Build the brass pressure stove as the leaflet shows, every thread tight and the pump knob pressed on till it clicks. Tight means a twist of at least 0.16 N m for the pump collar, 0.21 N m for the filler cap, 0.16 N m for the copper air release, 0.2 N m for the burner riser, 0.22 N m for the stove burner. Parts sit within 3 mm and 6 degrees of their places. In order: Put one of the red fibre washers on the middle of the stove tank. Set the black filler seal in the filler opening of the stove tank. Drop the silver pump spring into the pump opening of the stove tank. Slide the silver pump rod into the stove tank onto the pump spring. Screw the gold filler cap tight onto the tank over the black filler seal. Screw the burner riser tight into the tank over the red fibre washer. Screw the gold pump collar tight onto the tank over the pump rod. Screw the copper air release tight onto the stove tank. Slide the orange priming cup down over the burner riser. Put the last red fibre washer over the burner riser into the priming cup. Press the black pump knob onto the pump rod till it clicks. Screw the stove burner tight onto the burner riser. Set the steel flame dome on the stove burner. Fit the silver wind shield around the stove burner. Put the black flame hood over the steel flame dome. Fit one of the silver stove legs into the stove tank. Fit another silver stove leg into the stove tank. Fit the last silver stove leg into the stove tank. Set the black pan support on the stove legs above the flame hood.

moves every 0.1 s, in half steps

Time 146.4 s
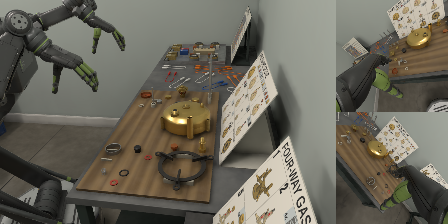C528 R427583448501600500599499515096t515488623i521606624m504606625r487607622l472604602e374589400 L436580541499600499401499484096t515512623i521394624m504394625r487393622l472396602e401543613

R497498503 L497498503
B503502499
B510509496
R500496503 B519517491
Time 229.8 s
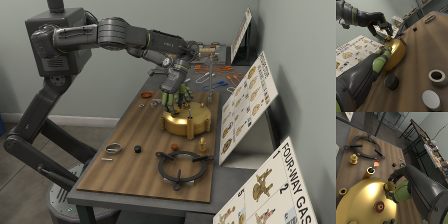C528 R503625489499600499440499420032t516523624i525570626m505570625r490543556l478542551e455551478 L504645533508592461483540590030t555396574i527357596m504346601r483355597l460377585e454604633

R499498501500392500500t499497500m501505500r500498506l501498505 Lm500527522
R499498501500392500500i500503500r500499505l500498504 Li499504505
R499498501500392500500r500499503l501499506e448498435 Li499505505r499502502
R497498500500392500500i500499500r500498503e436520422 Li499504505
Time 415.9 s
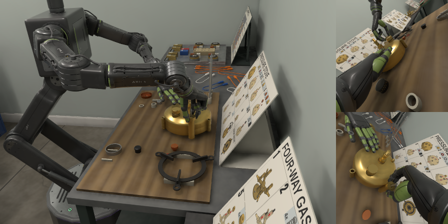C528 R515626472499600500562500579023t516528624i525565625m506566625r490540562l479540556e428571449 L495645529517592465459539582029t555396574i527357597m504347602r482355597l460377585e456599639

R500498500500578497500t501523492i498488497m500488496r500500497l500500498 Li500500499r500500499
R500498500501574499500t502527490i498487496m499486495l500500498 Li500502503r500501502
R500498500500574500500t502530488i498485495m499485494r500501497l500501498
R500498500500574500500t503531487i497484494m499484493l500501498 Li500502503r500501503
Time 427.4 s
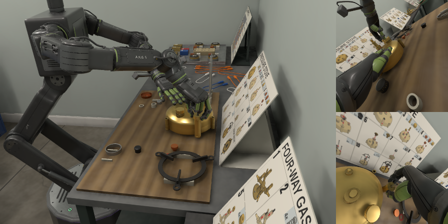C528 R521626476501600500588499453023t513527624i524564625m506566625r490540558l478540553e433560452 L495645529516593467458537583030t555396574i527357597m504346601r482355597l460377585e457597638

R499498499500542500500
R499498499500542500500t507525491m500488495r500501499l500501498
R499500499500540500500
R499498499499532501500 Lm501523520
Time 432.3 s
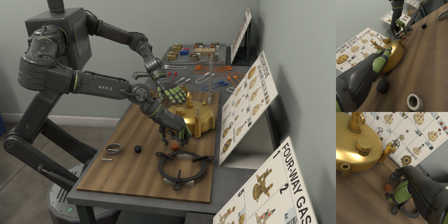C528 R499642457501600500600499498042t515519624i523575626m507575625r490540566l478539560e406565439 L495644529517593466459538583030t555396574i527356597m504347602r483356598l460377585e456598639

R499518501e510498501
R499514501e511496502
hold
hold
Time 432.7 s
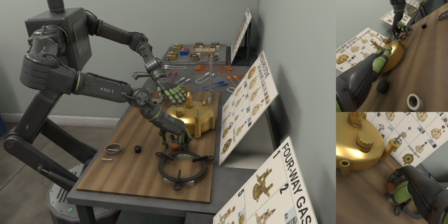C528 R499645457500600500600500498041t515519624i523575626m507575625r490540566l478539560e408565440 L495644529517593466459538583030t555396574i527356597m504347602r483356598l460377585e456598639

Lm499503504
R497498503
hold
Rt500504500i500495500m500496500 Lm500503503
Rt500505500 Lm500502502
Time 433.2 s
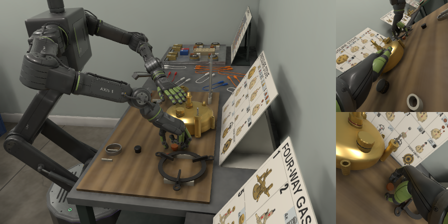C528 R499645457501600500600499498041t515519624i523575626m507575625r490540566l478539560e408565440 L495644529517593466459538583030t555396574i527356597m504346602r483356598l460377585e456598639

Ri500495500m500496500 Lm500503503
Rt500504500i500495500m500496500
Rt500504500i500495500m500496500
Rt500504500i500494500m500496500 Lm500504504
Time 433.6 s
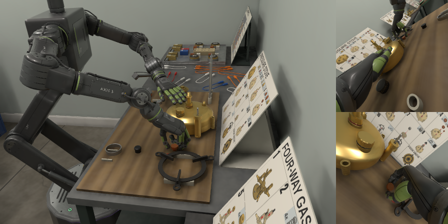C528 R499645457501600500600499498028t515525624i523567626m507568625r490540566l478539560e408565440 L495644529517593466459538583030t555396574i527356597m504346601r483356598l460377585e456598639

Rt500504500i500494500m500496500
Rt500504500i500494500m500496501
Rt500499500i500499500m500496501
Rm500495500
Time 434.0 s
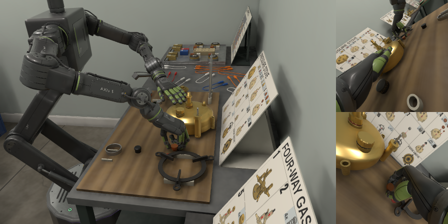C528 R499645457501600500600499498022t515527625i524563626m507564626r490540566l478539560e408565440 L495644529517593466459538583030t555396574i527356597m504347602r483356598l460377585e456598639

Rt501504499i500496499m500498499 Lm501504505
Rt501512497i499493498m500497498r500500498l501500498
Rt501516497i499492498m499496498r500500497
Rr500500497l501501497
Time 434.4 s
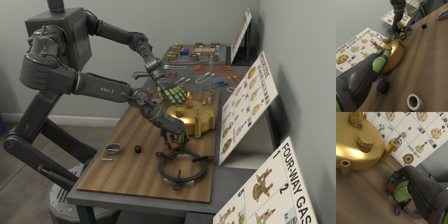C528 R499645457501600500600499498019t515528624i524561626m506563625r490540564l479539558e408565440 L495644529517593466459538583030t555396574i527356597m504347602r483356598l460377585e456598639

Rt501513497r500500497
R499496501i499492498m500495498r500500497l501500497
R499482501r500500497l500500498
R500464503
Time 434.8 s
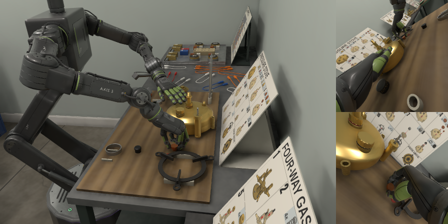C528 R499645457500600500600500498019t514528624i524561626m506563625r490540561l479540555e407565440 L495644529517593466459538583030t555396574i527356597m505347602r483356598l460377585e456598639

R500440506t502512497r500501497l500500498
R503422508499496501500
R513406522499490501500r500501497l500501498 Lm500504504
R522400536500486500500t502513496i498492497l500501498
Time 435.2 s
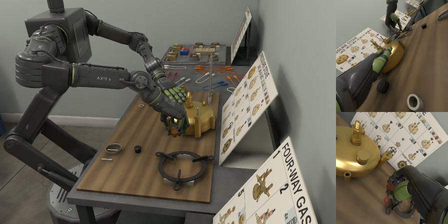C528 R500629459500600500600500501019t514528624i525561626m506563625r490541558l479540553e405563439 L495644529517592466459538583029t555396574i527356597m504347602r483356598l460377585e456598639

R531404552500480500500r500501498
R538414566500474500500l500501499
R546430578500470500500r499501499e561468522 Lm500503504
R550444585500468500500e573468530
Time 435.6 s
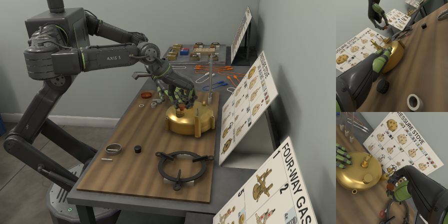C528 R508611472500600500598500519018t514528624i524561626m506563625r490542556l478541551e414558442 L495644529517593466459538583030t555396574i527356597m504347602r483356598l460377585e456598639

R555460589500464500500
R556476593500462500500t503514496i498491497m500494497r500501500 Lm500503503
R558494592499462499500t503515496m500493497 Lm500504504
R558510592500462497500t503517495i498490496
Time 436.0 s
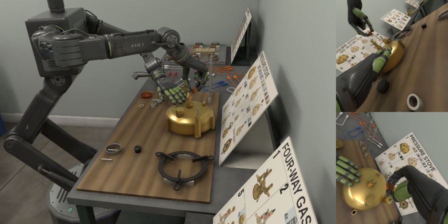C528 R521606491500600500589500545018t515528624i524561626m506562625r490543556l478541551e431555451 L495644529517593466459538583030t555396574i527356597m504346602r483356598l460377585e456598639

R549532581501468499500t502518495
R538548563500476500500
R522550538500484500500i498490497
R509542516e518520516
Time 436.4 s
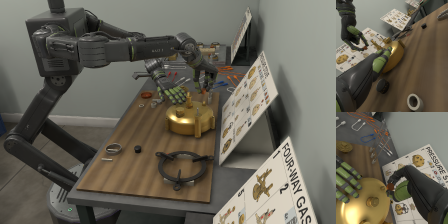C528 R529614504500600500580500561018t515529624i524561625m506562625r490543556l478541551e443560461 L495644529517593466459538583030t555396574i527356597m505346602r483356598l460377585e456598638

R500530503500498497500e504512504
R497520500e501506501
hold
R499500501
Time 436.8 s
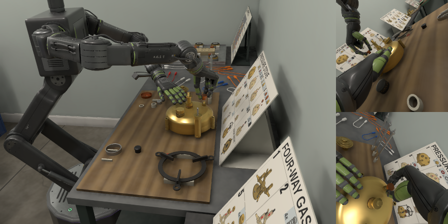C528 R530621505501600500578500562018t515529624i524561626m506562625r490543556l478541551e444561461 L495644529517593466459538583029t555396574i527356597m504347602r483356598l460377585e456598638

hold
hold
R497496503
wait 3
R499498501
R499502504
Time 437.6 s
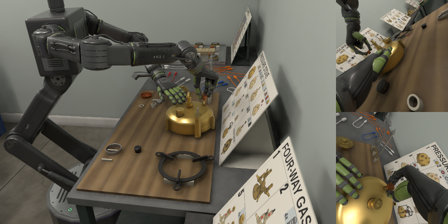C528 R530621505501600500578499562018t515529624i524561626m506562625r490543556l478541551e444561461 L495644529517593466459538583030t555396574i527356597m504347602r483356598l460377585e456598638

R499506504
R499506504
R497506503
R497506503
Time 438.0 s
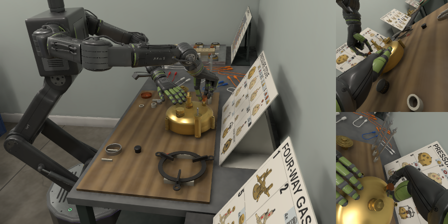C528 R530623506501600500578499562018t515529624i524561626m506562625r490543556l478541551e444562462 L495644529517593466459538583030t555396574i527356597m504347602r483356598l460377585e456598638

R497508503
R499506501
R499504501
hold
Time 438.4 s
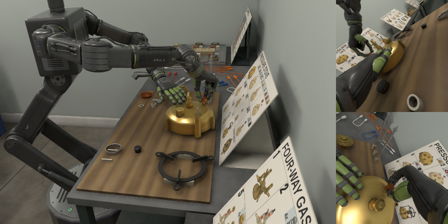C528 R530624506501600500578499562018t515529624i524561626m506562625r490543556l478541551e444563462 L495644529517593466459538583030t555396574i527356597m504347602r483356598l460377585e456598638

hold
R499498501
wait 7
R497500503t501513496i499492497m500495498 L497506503504500504500
R497502503t500505499i499497499m500498499 L496510504506500505500
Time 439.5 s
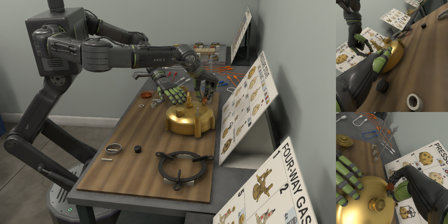C528 R530624506501600500578499562018t515528624i524560625m506562625r490543556l478541551e444563462 L495645529516593467458537583030t555396574i527356597m504345600r483355597l460377585e457598638

R497500500500494500500t500499500i500501500m500501500 L495514503509498505500r500500501
R497496497500484500500t500497500i500504500m500503500 L495518503510498506500
R497496497500456500500t500495500i500505500m500505500e517530517 L496522504510498506500m501507508
R499498499500430500500t500494500i500509500m500507500r500498503l500500503 L496524504512500508500
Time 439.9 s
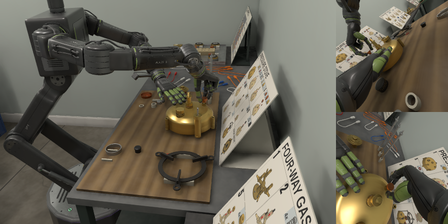C528 R530624505501600500562500578027t514524624i524566626m506567625r490543556l478541551e445566463 L494646530516593468457536583033t555396574i527354594m504342596r482352594l460377585e457598638

R500500500500420500500t501498500r500498506l500499503 L496524504r500504504
R501498501500420500500i500504500m500502500r500500505l501498506 Li500503504r500505505
R500498503500446500500r500500502l501499503 Li500504504m501510512r500505506
R499498501500478500500i500499500r500500502l500500503 Li500505506r500505505
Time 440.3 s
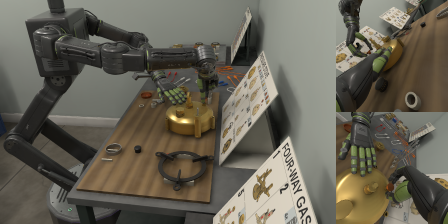C528 R530624505501600501521499598033t515523624i524571626m506571625r490541562l478540556e455570477 L495646530516593468458536583033t555396574i527354593m505342596r483352593l460377585e457598638

Rr500500502l500500502 Li500506506m500511513
Rr500500502 Li500505506m500512514r499505506
Rr500500502 Li500505506m501513514r500508509
Rl501500501 Lm501514515r500508509
Li500506507m501515516r500507509
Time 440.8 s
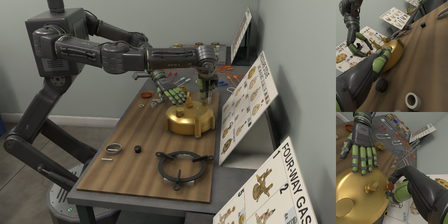C528 R530624505501600501521499598033t515523624i524570626m506571625r490541564l478540559e455570477 L495645529516593467458536583032t555396574i527355595m504343598r482353595l460377585e457598638

Rr500499501 Li500506507m501515516r500506507
Rl500499501 Li500506507m501516516r500506508
Rr500499501 Li500506507m501517516r500507508
Lm501517517r500506507
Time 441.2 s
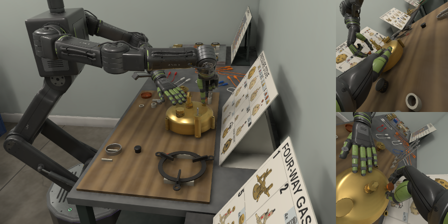C528 R530624505501600501521499598033t515523624i524570626m506571625r490540566l479539560e455570477 L495645529516593467458537583031t555396574i527356596m504344599r482354596l460377585e457598638

Li500506506m501517516
Rt500509500i500489500m500491500 Lm501517516r500505505
Rt500512500i500487500m500488500 L495528506515498510500m501518517
R500498500t500511500i499493499m500489500
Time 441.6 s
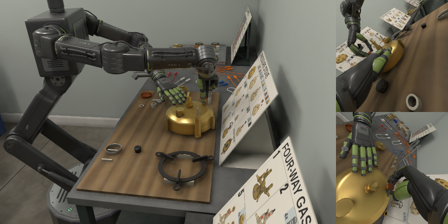C528 R530623505501600501521499598020t515529625i525562626m506564626r490540566l478539560e455570477 L495645529516593467458537583030t555396574i527357597m504345600r482355597l460377585e457598638

Rt500502499i499497499m500499499 Lm501518517r501506506
Rt501511496i498493498m500496497r500500498l501501498
Rt502519493i498489496m499492495r500500497l501500497 Lm501519517
R500500500500512500500t502522492i498487495m499489495r500500497l501500497 Lr500506506
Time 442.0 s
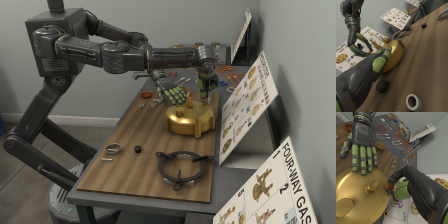C528 R530624505500600501522499598018t515530624i524562626m506563625r490540564l479539558e456570478 L495645529516593467458537583030t555396574i527357597m504346601r482355597l460377585e457598638

R501498499500540500500t501516495i498490497m500492497r500500497l501500497 Li500504505m501519518
R500496500500566500500t501517495r500500497e451484429 Lm501519518r500506506
R500498500500576500500t501519494i498489497m500491497r500500497l500500498 Lm501520518
R500498500500574500500t502521493i498488496m499490496r500500497l500500498e462468453 Li500504504m501520518
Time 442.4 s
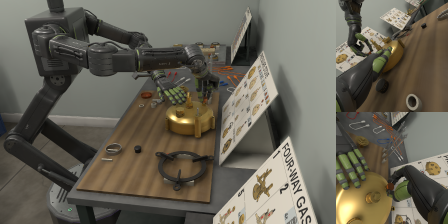C528 R530624505500600500563500577018t515530624i524562626m506563625r490540560l479539555e448568466 L495645529516593467458537583030t555396574i527357598m504346601r482356598l460377585e457598638

R501498499499574499500l500500498 Li500505504r501506507
R500498500500572497500t502519494i498489496m500491496r500501497l500501498 Li500503503
R499498499501570499500t502521493i498488496m500490496l500501498 Lr501506506
R499498499501568501500e500460503 Li500503504m501520518
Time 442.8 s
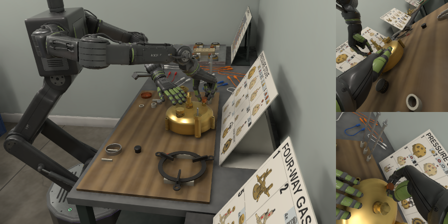C528 R530624506501600500594499535017t515530624i525561626m506563625r490541557l479540552e443560461 L495645529516593467458537583029t555396574i527357598m505346601r483356598l460377585e457598638

R499498499500570503500i497489496r500501499l500501499 Li500503503
R499498499500574500500 Lm501521518
R499498499499578499500e521478527 Li499503503r500506506
R499498499500586500500i498488496r499502499l500501499
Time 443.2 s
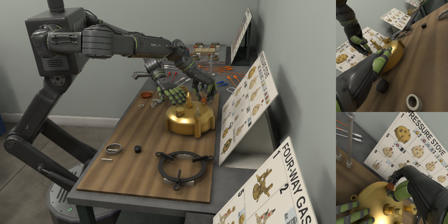C528 R530624506501600500598499481018t516530624i524562626m506563625r490541556l478541551e446554464 L495645529516593467458537583029t555396574i527358598m505346601r483356598l460377585e457598638

R500498497500598500500t501518494i498489496m500491496
R500498497500606500500t501521493i498488496m500490496e551496572 Li499502502
R499498499499608501500t500514495i498491497m500493497 Lm501521518
R499498499499610501500
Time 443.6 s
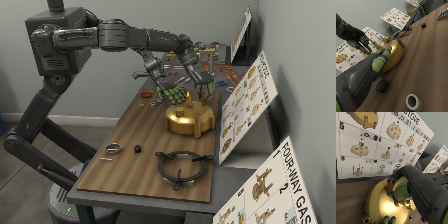C528 R531624506500600500557500418018t516529624i525562626m506563625r490543556l478542551e456554478 L495645529516593467458537583029t555396574i527357597m504346601r482356598l460377585e457598638

R499498499499610501500m500494497e545520599 Lm501522518
R496498499499600501500i498492498
R497498500500584500500t501518494i498492497m500493497
R499498499500574500500t501520494i498490497m499492497
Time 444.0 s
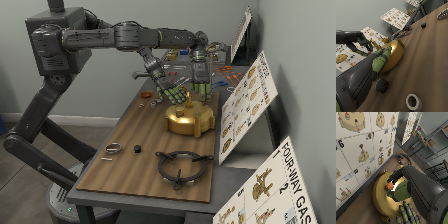C528 R531624506500600500497500400018t515529624i525561626m507563625r490543556l478542551e464559498 L495645529516593467458537583029t555396574i527357598m505346601r482356598l460377585e457598638

R496498499500558500500 Li499501502m500523519r500506507
R496498499499530501500t501515496i498492498m500494498
Rt501517495i497491497m500492497 Lr500505506
Rt501519494i497489497 Li500501501m501523520
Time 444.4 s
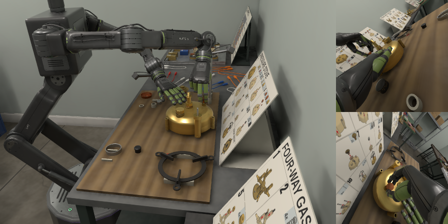C528 R531624506499600499470499405018t515530624i525562626m506563625r490543556l478542551e466563509 L495645529517593467458537583029t555396574i526357598m504346601r482356598l460377585e457598638

Rt501522493i497488496m499490496 Lr500504505
R497498500500500500500 Lr500505506
Rm500491496 Li500501500r500507507
Lm500524520r500505505
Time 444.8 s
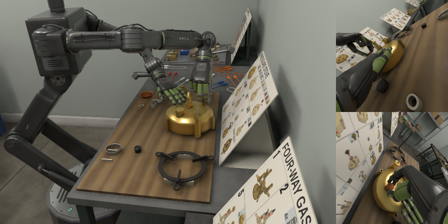C528 R532624506499600499469499405018t516530624i524562626m506563625r490543556l478542551e466564509 L495645529517593467458537583029t555396574i527357597m505346601r482356598l460377585e456598638

Li499501501r500508508
R499498499500496500500t500514496i499492498m500494498 Lm500524520r500505505
R497498500500490500500t500503499i500498499m500499499 Lr500504504
R497498500500476500500t500499500i500502500m500502500 Li500501501
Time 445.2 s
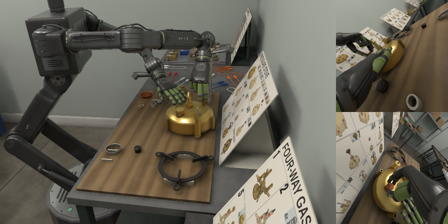C528 R531624506500600499472499404019t516529624i525562626m506563625r490543556l478542551e465563508 L495645529517593467458537583029t555396574i526357597m504346601r482355598l460377585e456598638

R499498499501452501500t499497500i499503500m500503500 Lr500504504
R499500499501432501500t499494500i500508500m500506500r500499501l500500501e480464420
R500500497501418499500t499493500i499508499m500507500r500498504l500498504
R501500499501406499500t499497500i499505499m500504500l500499503e467464411 Lm500525520
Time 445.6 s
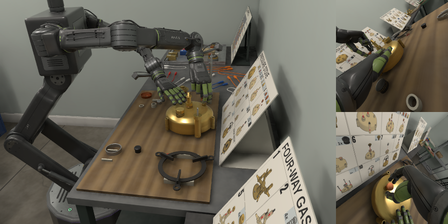C528 R531624506500600499525499403033t515523624i524571626m506570625r490541558l478541553e462557492 L495645529517593467458537583029t555396574i526357597m504346601r482355598l460377585e456598638

R500500500501396501500i499501499m500501500r500499506l501499504
R497498500501394501500i500499500r500499505 Lm501525521
R499498499500394500500r500499504e448492414 Lr501504504
R500498500501392499500r500500502l500500502
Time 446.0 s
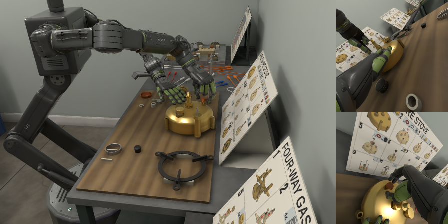C528 R530624506500600499587500450033t515523624i524571625m506571625r490540564l478540556e453553474 L495645529517593467458537583030t555396574i526357597m504346601r482355598l460377585e457598638

R500498500501398499500r500500502e454502438 Li501501502
R500498500501412499500r500500502l500500502 Lm501526521
R500498500501420501500 Li501501501
R501498499501426501500 Li501500500
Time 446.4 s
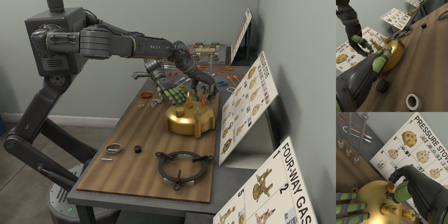C528 R529624506499600499599501513033t515523624i524571625m506571625r490540566l478540558e445554463 L495645529516593467458537583030t555396574i527357597m504346601r482355597l460377585e456598638

R501498499501432499500
R503496500503436497500l501499501 Li500501501
R501498499501436499500 Lm500527522
R500498500500430500500e510554509 Le509486487
